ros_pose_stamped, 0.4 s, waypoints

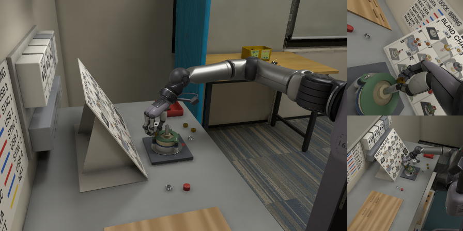R 442 -463 74, 11 2 -99, 99 12 11, 10, tips 11 28 104, 21 50 106, 4 51 105, -8 34 50. Base. Camera 872 262 546, -51 -74 -43, -83 56 4
pose: {position: {x: 0.4418, y: -0.4626, z: 0.0738}, orientation: {x: 0.661, y: 0.748, z: 0.041, w: 0.034}}
gripper: {position: 0.0098}
thumb: {thumb_x: 0.0108, thumb_y: 0.0277, thumb_z: 0.1040}
index: {index_x: 0.0206, index_y: 0.0496, index_z: 0.1058}
middle: {middle_x: 0.0043, middle_y: 0.0507, middle_z: 0.1049}
ring: {ring_x: -0.0083, ring_y: 0.0336, ring_z: 0.0502}
base: {forward: 0.0000, left: 0.0000, turn_left: 0.000}

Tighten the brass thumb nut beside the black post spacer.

pose: {position: {x: 0.4428, y: -0.4616, z: 0.0741}, orientation: {x: 0.900, y: 0.432, z: 0.028, w: 0.055}}
gripper: {position: 0.0000}
thumb: {thumb_x: 0.0166, thumb_y: 0.0460, thumb_z: 0.0969}
index: {index_x: 0.0177, index_y: 0.0375, index_z: 0.1018}
middle: {middle_x: 0.0044, middle_y: 0.0404, middle_z: 0.1002}
ring: {ring_x: -0.0083, ring_y: 0.0346, ring_z: 0.0480}
base: {forward: 0.0001, left: 0.0000, turn_left: 0.000}
